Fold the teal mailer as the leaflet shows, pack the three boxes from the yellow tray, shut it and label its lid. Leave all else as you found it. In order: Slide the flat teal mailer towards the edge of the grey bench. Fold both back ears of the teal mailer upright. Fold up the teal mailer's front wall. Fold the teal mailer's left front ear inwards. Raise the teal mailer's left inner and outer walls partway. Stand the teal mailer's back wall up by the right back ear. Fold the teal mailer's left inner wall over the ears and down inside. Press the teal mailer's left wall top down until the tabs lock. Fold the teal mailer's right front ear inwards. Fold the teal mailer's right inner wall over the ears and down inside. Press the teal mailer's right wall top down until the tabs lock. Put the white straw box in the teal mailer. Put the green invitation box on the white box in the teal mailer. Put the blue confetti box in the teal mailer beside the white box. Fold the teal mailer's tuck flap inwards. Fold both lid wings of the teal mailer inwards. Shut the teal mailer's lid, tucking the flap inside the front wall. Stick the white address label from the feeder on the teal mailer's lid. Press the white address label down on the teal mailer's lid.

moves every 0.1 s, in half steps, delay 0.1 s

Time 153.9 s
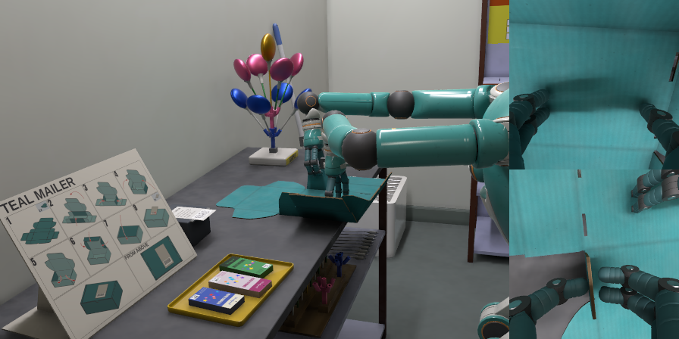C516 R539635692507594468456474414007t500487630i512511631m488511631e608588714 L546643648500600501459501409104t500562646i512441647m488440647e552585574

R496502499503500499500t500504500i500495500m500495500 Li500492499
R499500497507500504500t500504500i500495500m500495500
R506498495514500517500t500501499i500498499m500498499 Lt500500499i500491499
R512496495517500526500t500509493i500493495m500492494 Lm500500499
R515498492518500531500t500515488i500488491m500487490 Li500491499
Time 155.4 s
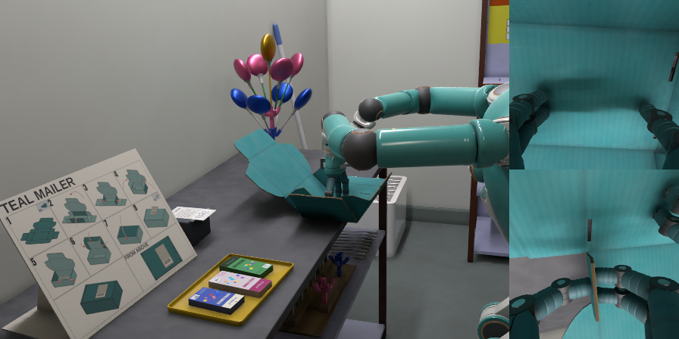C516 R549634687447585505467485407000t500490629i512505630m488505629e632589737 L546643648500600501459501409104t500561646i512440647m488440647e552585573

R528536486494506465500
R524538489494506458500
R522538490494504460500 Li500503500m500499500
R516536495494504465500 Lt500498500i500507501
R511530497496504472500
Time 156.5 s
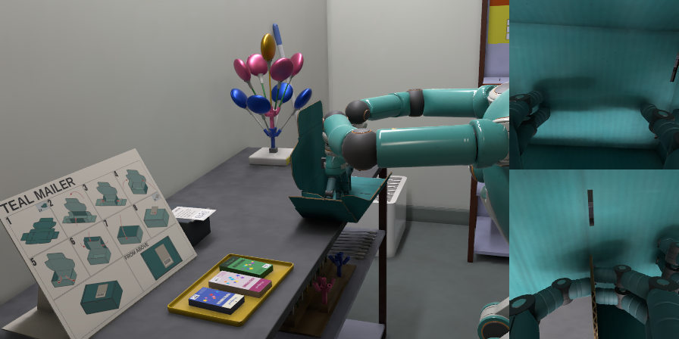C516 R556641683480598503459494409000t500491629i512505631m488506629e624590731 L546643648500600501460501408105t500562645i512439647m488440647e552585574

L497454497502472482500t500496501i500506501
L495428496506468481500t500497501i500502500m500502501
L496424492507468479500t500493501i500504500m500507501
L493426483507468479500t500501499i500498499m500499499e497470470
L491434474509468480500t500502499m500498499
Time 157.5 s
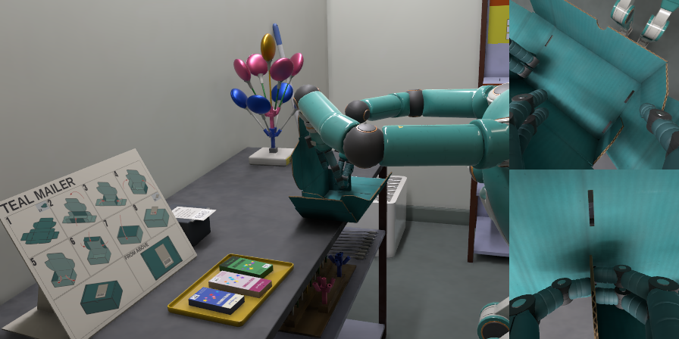C516 R556641683480598503459494409000t500491628i512505631m488506629e624590731 L544616634532592524520518404107t500562646i512439647m488439647e551580552

L488486431509468478500
L487488429507468479500e521500414
L488488431507470479500t500502500i500498500m500497500e523496421
L489488436509470480500e526500424
L490494438509470478500e529504427
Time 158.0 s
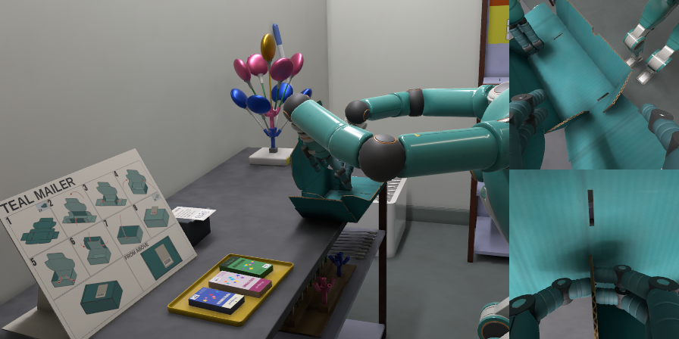C516 R556642683480598503459494409000t500491628i512505631m488506629e624590731 L541612616540582542552518416110t500564646i512437647m488437647e557581529

Ri500484486m500486494 L491494443509470478500
L490500438509470478500
L491504424507470479500
L491508415507470479500
L495514417509470480500
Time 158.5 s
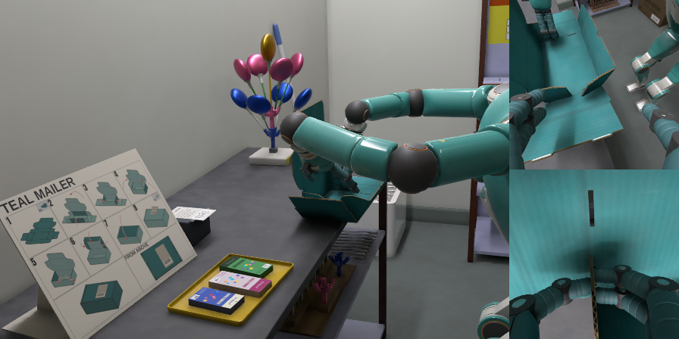C516 R556642683480598503459494409000t500491628i512505631m488506630e624590731 L538612596540569560576511436111t500565646i512437647m488436647e568579510

L498518428509470480500t500502500i500497500m500498500
L498522441509470478500
Ri500483485 L501534458508474482500
L507560477504484489500e520492483
L515570505502492494500e506506494
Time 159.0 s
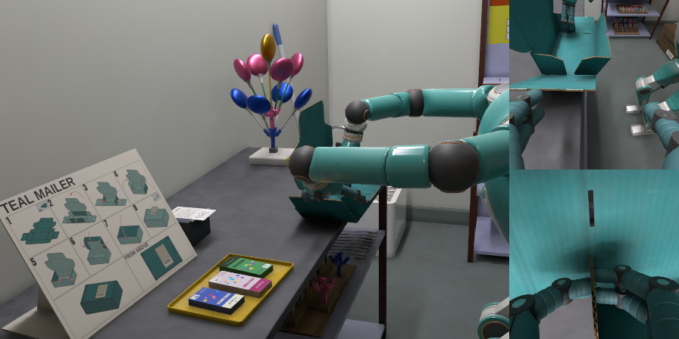C516 R556642683480598503459494409000t500491628i512505631m488506630e624590731 L538620583534558574591500458116t500567646i512434647m488434647e579575498

L521558534
L519540540
L510518522
hold
hold
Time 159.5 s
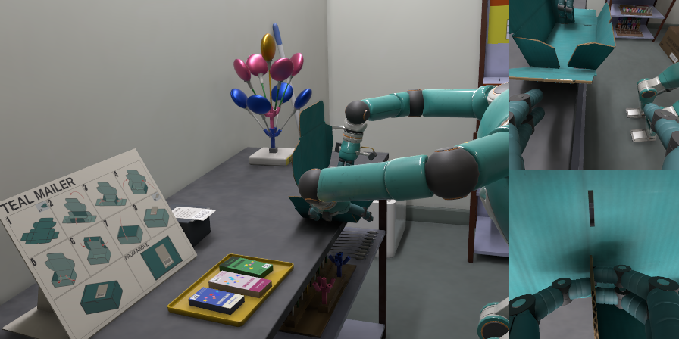C516 R556642683480598503459494409000t500491628i512505631m488506630e624590731 L542629589534557575591500459116t500567646i512434647m488434647e578579499

hold
R501508503 L507478519494498505500
R501506503 L515458538489496509500
L520454548488494511500
Rt500517488i500483484m500487494 L523460553488492513500
L524468556488490517500
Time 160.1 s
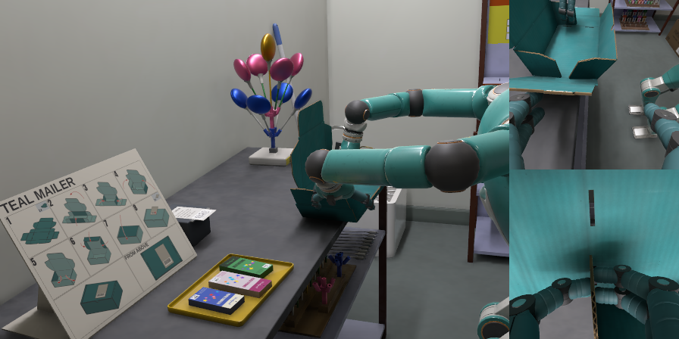C516 R556641684480598503459494409000t500491628i512505631m488506630e624590731 L545622597527565571592503462116t500567646i512434647m488434647e578574500

L528476559487488521500
L529484560485486522500
L529490562483486526500
L528498559483486528500
L524504556481486528500i500501499
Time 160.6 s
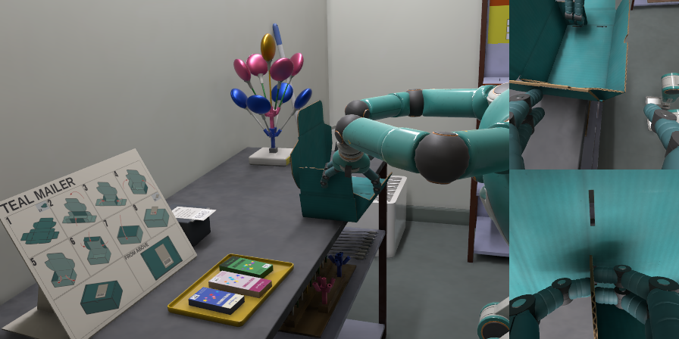C516 R556641684480598503459494409000t500491628i512505631m488506630e624590731 L553617613503578562594519471116t500567646i512434647m488434647e572573506

L520508550476490524500e443506568
L517510545472494523500
L514514536473498521500
L514518529476498517500t500504500i500496501m500496500
L510520522484496518500t500505500i500494501m500495500
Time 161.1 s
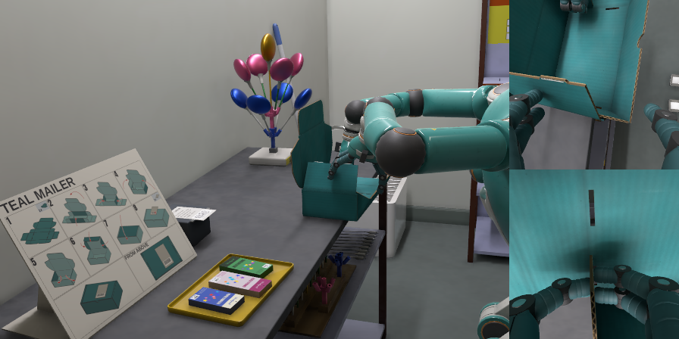C516 R556641684480598503459494409000t500491628i512505631m488506630e624590731 L557620624481588542590533472116t500567646i512434646m488434647e558575527

Ri500482483 L508520515494496519500i500494501
L507518511499498516500t500502500
L503514509498498514500t500498500i500501501
L500510506t500493501i500506502m500504501
L499506504t500485503i500513504m500510503
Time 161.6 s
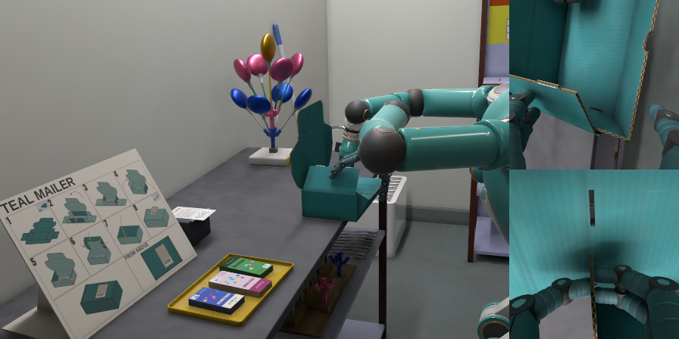C516 R556641684480598503459494409000t500491628i512505631m488506630e624590731 L559624627465586537585546473126t500571646i512426646m488429647e555577535

L495504503t500475504i500522505m500519504
L495504503t500473503i500523505m500521504
L495504503t500470500i500527504m500523503
L496502501496502499500t500476498i500524502m500519501
L496500501t500481496i500522499m500515499
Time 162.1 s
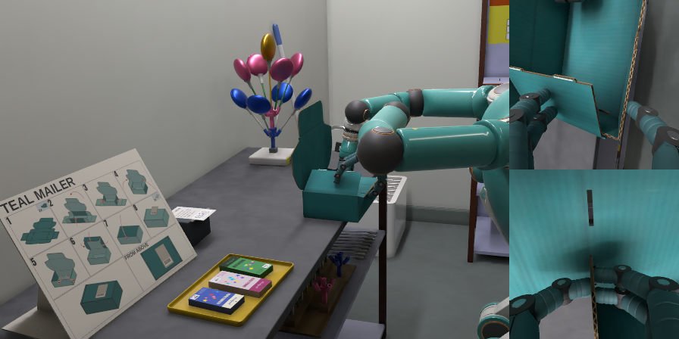C516 R556641684480598503459494409000t500491628i512505631m488506630e624590731 L558624628465586537585546473069t500538649i512448651m488454652e554577536

L495500503t500488495i500516497m500510497
L492500504499500497500t500491494i500519493m500514493
L492500504t500478490i500529492m500525491
L492500504498500499500t500491496i500517495m500512495
L492502506496500501500t500502501i500505499m500501500
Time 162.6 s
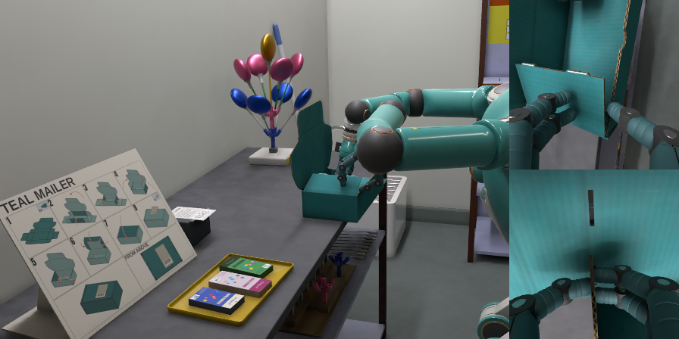C516 R557641684481598503459495409000t500491628i512505631m488506630e624590731 L557624629467587536585544472022t500517642i512476646m488481644e554577537

L489500507t500524504i500483501m500479503
L489500507497500501500t500513504i500493502m500490503
L491506508497500501500t500521503i500485501m500487501
Rt500517489i500482482m500488495 L491510508496500501500t500529502i500481500m500485500
Lt500538500i500473499m500481500
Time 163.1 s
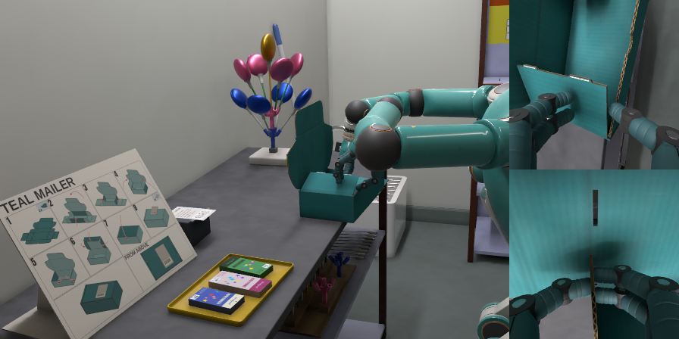C516 R557641684480598503459495409000t500491628i512505631m488506630e624590731 L554622630465588533584545471042t500527643i512466646m488468647e554576539

Lt500540499i500476498
Lt500538498i500483498
Lt500531497
Lt500514498i500498500
R497508501499500497500 Lt500482503i500509502m500505500
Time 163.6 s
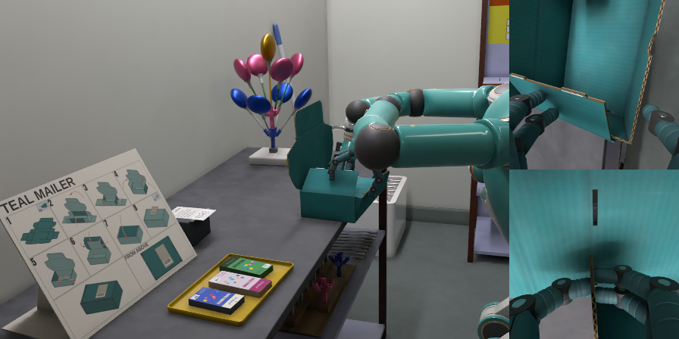C516 R557641684481598503459494409000t500491628i512505630m488506630e624590731 L554623630466588532585544470110t500571642i512437644m488451647e553576540

Lt500463503i500521503m500514499
Lt500453499i500531502m500524498
Lt500456493i500534499m500526496
Lt500474495i500522499m500516498
Lt500493498i500512498m500501500
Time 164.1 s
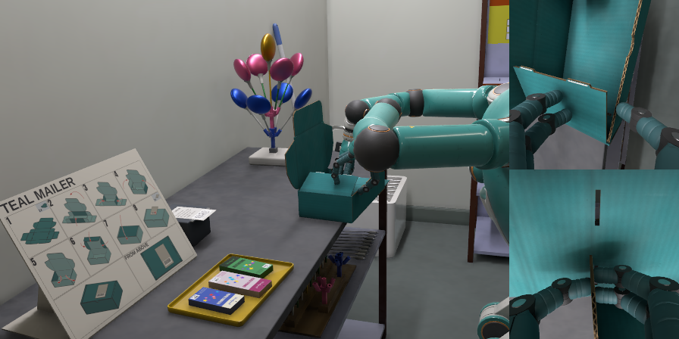C516 R557641684481598503459494409000t500491628i512505630m488505631e624590731 L554623630465588532584545470035t500523642i512465646m488475644e553576540

Lt500511503i500499500m500489502
Lt500522505i500495501m500487503
Lt500525504i500484501m500482502
Lt500532502i500477500m500482501
Rm500487493 Lt500534500i500478499m500486500
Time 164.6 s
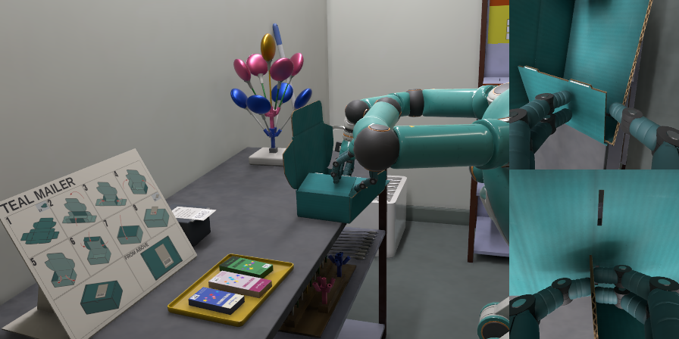C516 R557641684481598502459494409000t500491628i512505630m488506631e624590731 L553622631465588533584545471051t500529644i512460647m488462647e553576540

Lt500535498i500484498
Lt500532497i500491498
Lt500516497i500497499
Lt500506499i500501500
Lt500499501i500504501
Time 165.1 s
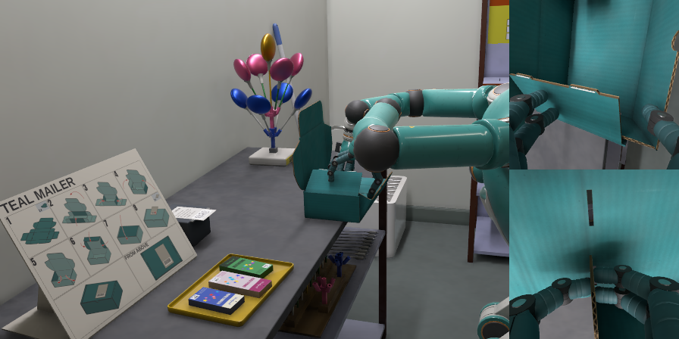C516 R557641683481598502459494409000t500491628i512506630m488506631e624590731 L554623630465588532584545470103t500565643i512440645m488451647e553576540

Lt500496501i500506501
L501496498499502491500t500493502i500508502
L504488495496504478500t500489502i500510502
L504482493495504469500i500507502m500501500
L506482494496504467500t500484501i500512501m500508500e504486487
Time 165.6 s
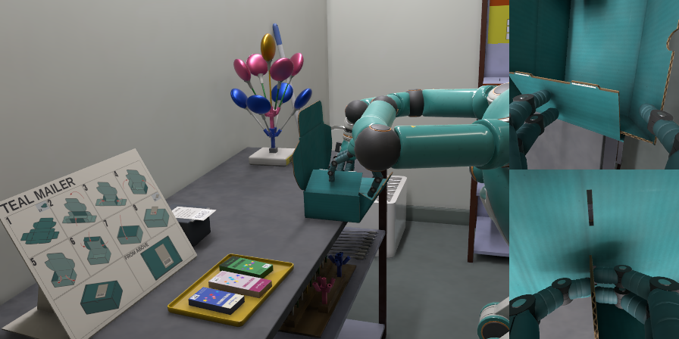C516 R557641683481598502459494409000t500491628i512506630m488506631e624590731 L554622629475592531588535468092t500557645i512445646m488451647e554575538

L506488494497504476500t500489501i500509501m500507500
L504494495499502489500t500497500i500504500m500501500
L504500495501500496500t500509500i500493500m500489500
L505500497t500512499i500491499m500486499
L505500497i500491499m500489499
